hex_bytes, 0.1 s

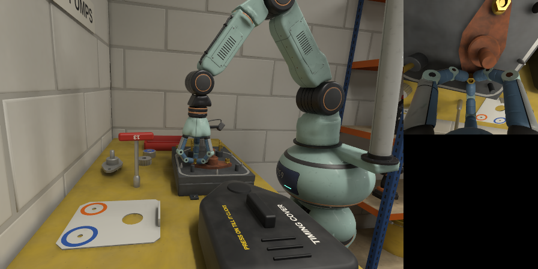R -9 239 696, 0 100 1, -3 1 -100, 11, tips 0 -13 133, 12 7 133, -12 7 133. Base. Camera 1161, 1 21 98, 100 -5 0

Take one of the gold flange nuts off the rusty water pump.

800800800800800800FFF8007C98027DE7EE7F77E18157F6800800800
